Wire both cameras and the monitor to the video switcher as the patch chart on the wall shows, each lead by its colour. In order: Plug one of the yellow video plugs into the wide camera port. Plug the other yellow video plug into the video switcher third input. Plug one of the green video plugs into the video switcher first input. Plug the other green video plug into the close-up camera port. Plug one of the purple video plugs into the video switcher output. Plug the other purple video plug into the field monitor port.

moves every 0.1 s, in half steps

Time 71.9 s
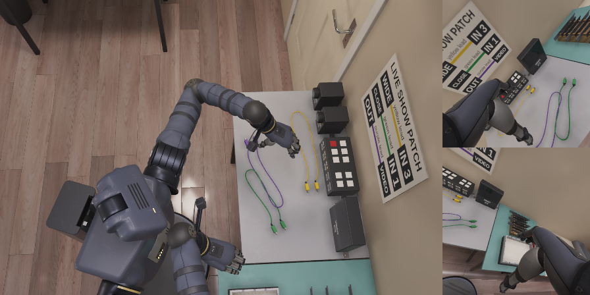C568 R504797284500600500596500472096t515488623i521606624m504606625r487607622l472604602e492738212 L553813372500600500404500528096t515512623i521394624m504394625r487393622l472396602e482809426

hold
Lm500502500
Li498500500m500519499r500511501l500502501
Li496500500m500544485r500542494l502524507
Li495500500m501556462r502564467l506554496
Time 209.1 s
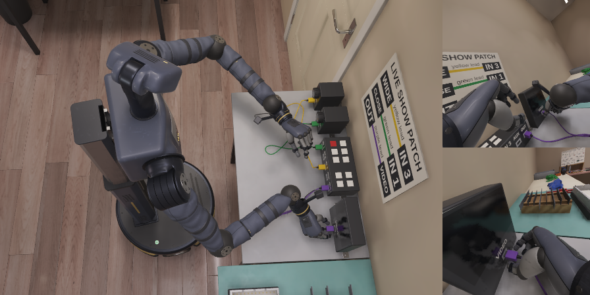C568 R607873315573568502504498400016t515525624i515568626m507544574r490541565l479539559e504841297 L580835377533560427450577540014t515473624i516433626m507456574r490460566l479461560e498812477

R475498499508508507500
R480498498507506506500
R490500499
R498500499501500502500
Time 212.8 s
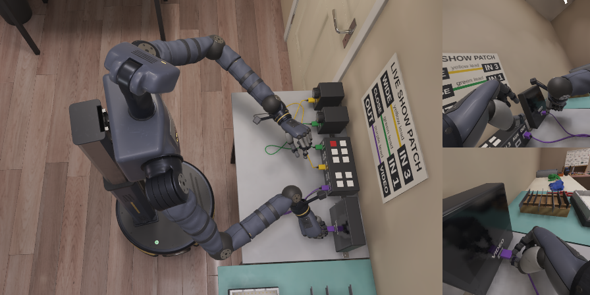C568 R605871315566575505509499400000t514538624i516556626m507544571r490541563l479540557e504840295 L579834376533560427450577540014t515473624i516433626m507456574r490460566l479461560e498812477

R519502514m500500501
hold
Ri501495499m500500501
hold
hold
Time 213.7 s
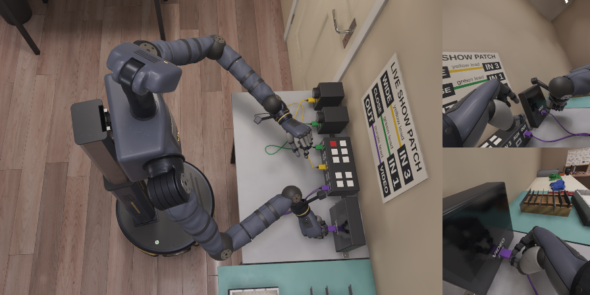C568 R605872315566575506509499400000t515537624i516556626m507544572r490541564l479540558e504840294 L580835377533560427449577540014t515473624i516433626m507456574r490460566l479461560e498812477

R500500500
Ri500501500r500499501l500499501
R501500498i500501500
hold
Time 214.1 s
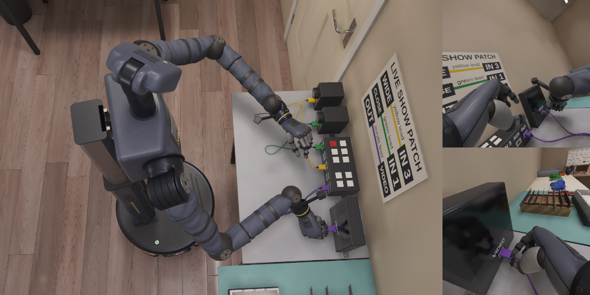C568 R605872315566575506510499400000t515536625i516557625m507544574r490540566l478539560e504840294 L580835377533560427450577540014t515473624i516433626m507456574r490460566l479461560e498812477

R500500500i500502500
hold
Rt500496500i499506500 L501502504500498500500t499501500i499499499
Rt500487500i499513500 L505514524501490504500
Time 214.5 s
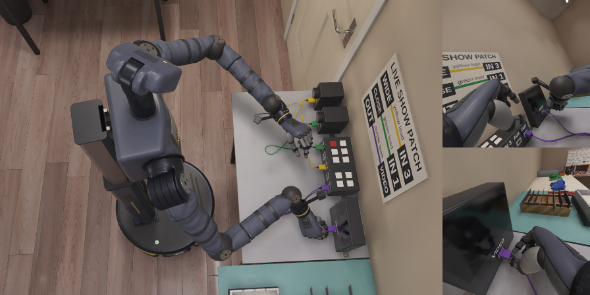C568 R605872315566575506509499400004t515534625i516560625m507544574r490540566l478539560e504840294 L580835378533560427449576539014t515474624i515433625m507456574r490460566l479461560e498812477

L509526548500480508500t500501500
L507532562497462516500i500499500
L502532565497446524500
L499528560496440528500e412606466
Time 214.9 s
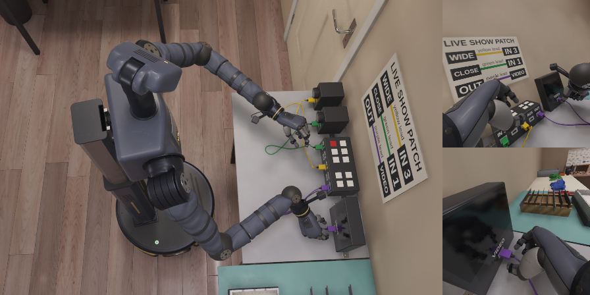C568 R605872315566575506509499400020t515523625i515571625m507544574r490540566l478539560e504840294 L582843392545565439428567518015t515474624i515433625m507456574r490460566l479461560e485825479

R496496499 L501524554492438527500e420602439
R482480497 L502522549488436526500e430594413
R465458492 L503522547484436525500e440580397
R456430479e482484453 L501520546483436522500e456560393
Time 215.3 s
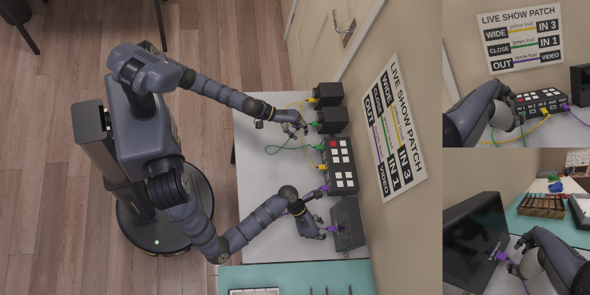C568 R600865314566575506509499400020t515523625i515571625m507544574r490540566l478539560e501840291 L583848403557570457418551475015t515474624i515432625m507456574r490460566l479461560e470845463

R456410466e487476446 L500520544481434522500e478536412
R468412461e491474452 L503520540478434519500e500516437
R482426463e497476462 L505520539475436514500e517504457
R489448474e498482472 L508522536474436511500e528494469
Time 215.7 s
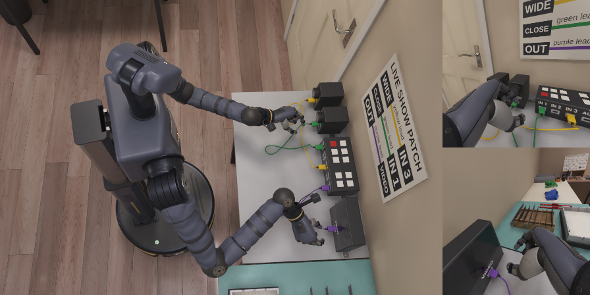C568 R593847306566575506510499400020t515523625i515571625m507544574r490540566l478539560e499835280 L583853413564572474435532431015t515474624i515432625m507456574r490460566l479461560e468850449

R492468485 L511522534472436509500e538488469
R496484493 L513524535474438505500e537490459
L515528534472438502500e540486455
L526536533471438498500e551476461
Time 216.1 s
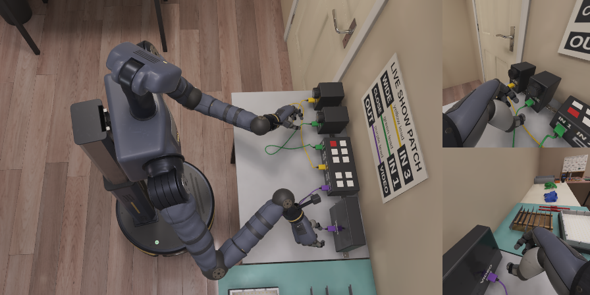C568 R592844305566575506509499400020t515523625i515571625m507544574r490540566l478539560e499833278 L587859422571570490475512404015t515474624i515432625m507456574r490460566l479461560e476847441

L537546532474442497500e564464473
L546554522482458497500e572454490
L553554511490478497500e570450497
L544542507496492499500e552458499
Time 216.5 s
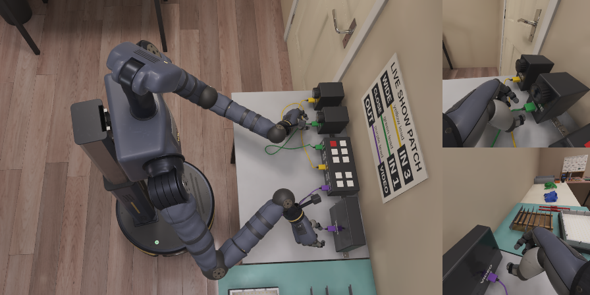C568 R592845305566575506509499400020t515523625i515571625m507544574r490540566l478539560e499833278 L598871426574568502502501400015t515474624i515432625m507456574r490460566l479461560e490838437

L526526503e535472502
L512512501499500502500e519484506
L504504501e511490505
hold
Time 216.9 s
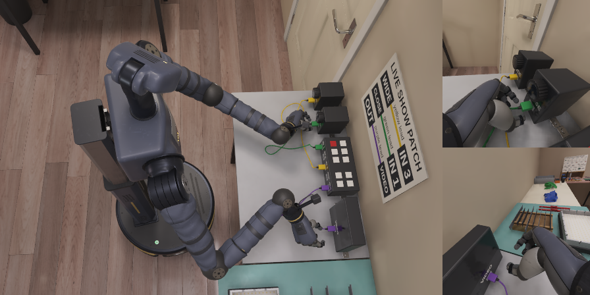C568 R592844305566575506509499400020t515523625i515571625m507544574r490540566l478539560e499833278 L600873426573568502502501400015t515474624i515432625m507456574r490460566l479461560e496833438

hold
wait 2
Lt500496500i500503500
L498500501502498501500t500490500i501510500e504496507
Lt500495499i500504499m500500499e505492510
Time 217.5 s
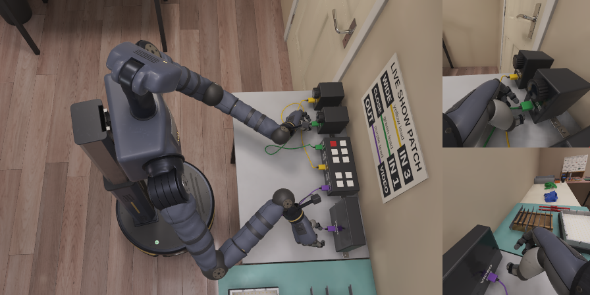C568 R592845305566575506509499400020t515523625i515571625m507544574r490540566l478539560e499833278 L600873427573568503503501400010t515471624i515435625m507456574r490460566l479461560e496833439

L499498502500500500500t500498500i500501500m499500500
L500498500t500497500i500503500e504494507
Lt500498501i500502501e508492509
L500500500t500496500i500504500
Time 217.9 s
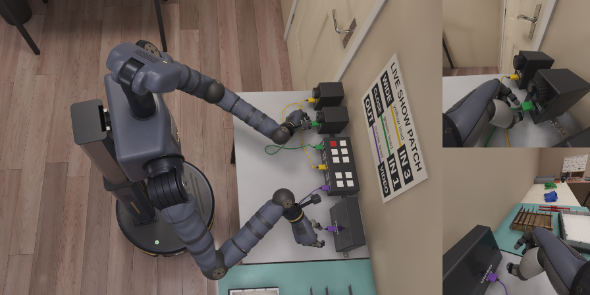C568 R592845305566575506509499400020t515523625i515571625m507544574r490540566l478539560e499833278 L600873427573568503503501400004t515466624i516440625m506456574r490460566l479461560e497832440

Lt500497499i500503499e505494506
Lt501490497i502510497m501500498r500499498l500500498
Lt500498499i500502499m501500500r500499500l500499500
Lt500493498i501506498m500500498r500500498l500500499
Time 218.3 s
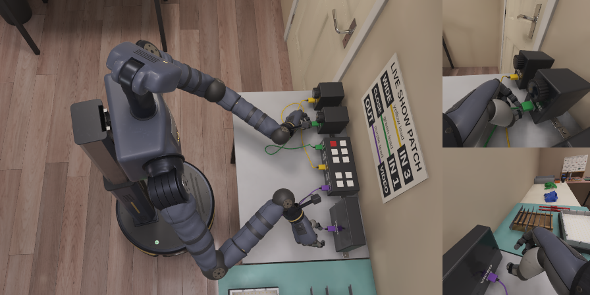C568 R592845305566575506509499400020t515523625i515571625m507544574r490540566l478539560e499833278 L600873427573568503503501400000t516462623i517444624m506456573r490459565l479461559e498831441

Lt501487496i502512496m500500497r500500497l500500497
Lt501485495i502513495l501500497
L507498496499498502500t501489496i502511496m500500497r500500497
L514496494498496506500t500492497i501508497m500500497r500500497l501499498e520478487
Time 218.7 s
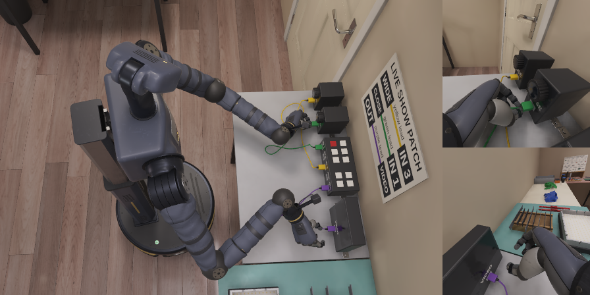C568 R592844305566575506509499400020t515523625i515571625m507544574r490540566l478539560e499833278 L600873427572569504504501400000t515461623i516445624m506456570r490460562l479461556e498830440

L516494494m500500497l500499498e521478494
L517496492t501491497i502509497m500500497r500500497l500500498e516482494
L517498492t501489496i502511496m500500497r500499497l500500498e512486495
L517498490t501488496i502512496m500500497l500499498e512486493
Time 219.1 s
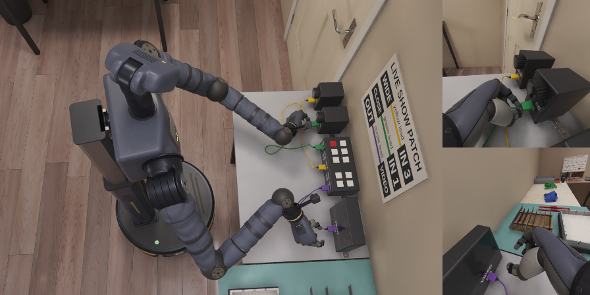C568 R592844305566575506510499400020t515523625i515571625m507544574r490540566l478539560e499833278 L600873426570571505506501400000t515461623i516444624m506456567r490460559l479460554e501827440

Lm500500497l500499498
Lt501489496m500500497r499499498
Lt501490497i502511496m500499498l500499499
Lt501492498i502509497l500499499
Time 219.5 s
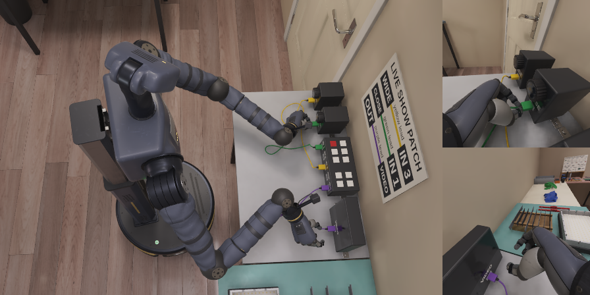C568 R592844305566575506510499400020t515523625i515571625m507544574r490540566l478539560e499833278 L600873426570571505506501400000t515460623i516444625m507455563r490458556l478459551e502827440

L516498494t500495498i501507498r500498499
L507500498t500496498i501507498
L499500502t500498499i501505499m500500501r500499501l500500501e496502520
L498502501t500498499i500504499m500501502r500501502l501501502e499498518
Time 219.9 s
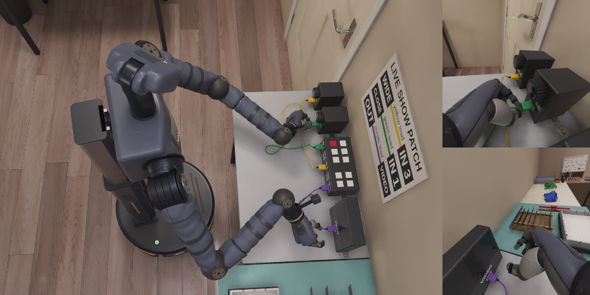C568 R592845305566575506509499400020t515523625i515571625m507544574r490540566l478539560e499833278 L600873426571570504505501400000t515461623i516444625m507455563r490457556l478458551e501827442

L498500501m500501503e500500508
Li501504499r500501502
R499498502 L498502501t500498499i500503499m500500502l500501501
Lm500500502r500501502l500501502
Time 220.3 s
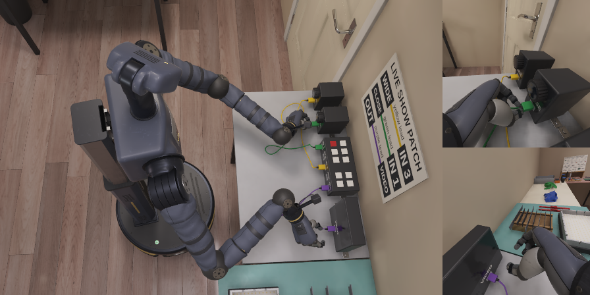C568 R592844305566575506509499400020t515523625i515571625m507544574r490540566l478539560e499833278 L600873426571570504504501400000t516462624i516444625m507456566r490458559l478460553e501827443

hold
Lt500494499i501505499r500500501
L498500499t500492498i501507498m500500499r500499499l500499499
R499500498 Lt500491498m500500498
Lt499497499i500502499m499500500r499500500l501500500
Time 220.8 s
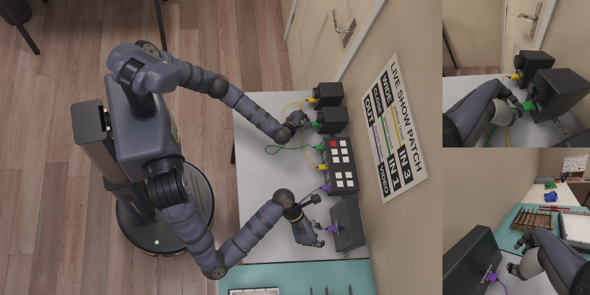C568 R592844305566575506509499400020t515523625i515571625m507544574r490540566l478539560e499833278 L599873426571570504504501400000t516462624i516445625m507456566r490458559l478459554e501827443

L498498499t499508500i499492500m500501504r500500502l500500502
Lt499515500i499485500m500500504r500503504l501502505
Lt499516500i499484500r501502504
Lt500510500i500490500m500500502r500502504
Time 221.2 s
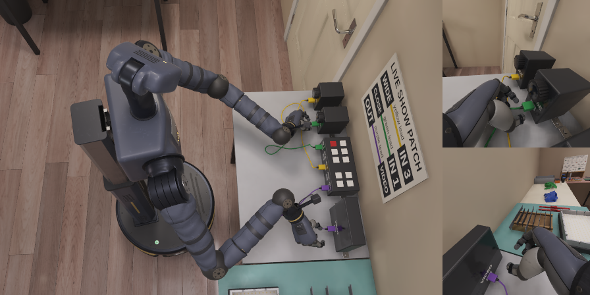C568 R592844305566575506509499400020t515523625i515571625m507544574r490540566l478539560e499833278 L599873426571570504504501400018t515476624i515430625m507456570r490460563l479461558e501827443

Li500496500m500500502r500500502l500500502
Lm500500502r500500502
Lm500500503
L500500500r500499501
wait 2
L498498499
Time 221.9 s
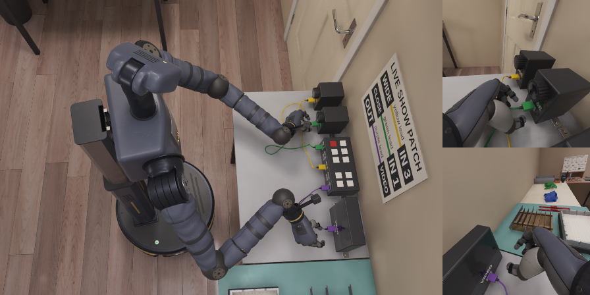C568 R592844305566575506509499400020t515523625i515571625m507544574r490540566l478539560e499833278 L599873426571570504504501400020t515478624i515429625m507456574r490460566l478461560e501827443

L482480499
L461458499
L446432499
L442412498e487498550
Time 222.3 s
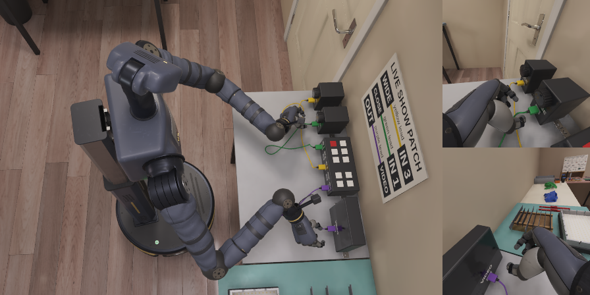C568 R592844305566575506509499400020t515523625i515571625m507544574r490540566l478539560e499833278 L590861426571570503504500400020t515478624i515429625m507456574r490460566l478461560e498829450

L451412498e496490543
L463424500e500488527
L475446499
L485464500
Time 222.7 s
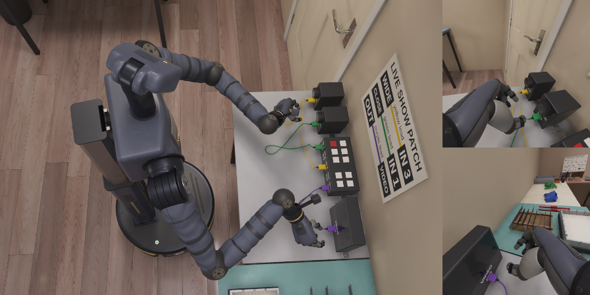C568 R592844305566575506509499400020t515523625i515571625m507544574r490540566l478539560e499833278 L583847426571570503504500400020t515478624i515429625m507456574r490460566l478461560e498827457

L492484500
hold
L500500500
hold
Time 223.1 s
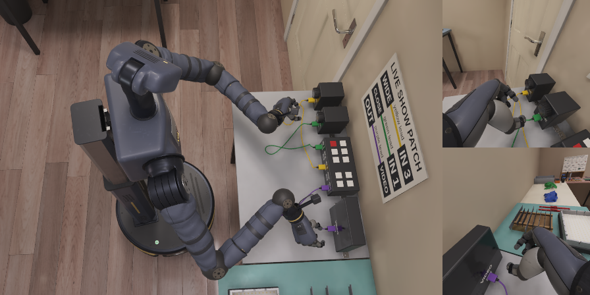C568 R592844305566575506509499400020t515523625i515571625m507544574r490540566l478539560e499833278 L582845426571570504504501400020t515478624i515429625m507456574r490460566l478461560e498827457

hold
hold
hold
hold
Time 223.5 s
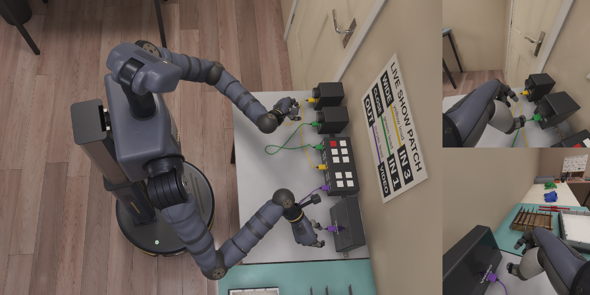C568 R592844305566575506509499400020t515523625i515571625m507544574r490540566l478539560e499833278 L582845426571570504504501400020t515478624i515429625m507456574r490460566l478461560e498827457

done
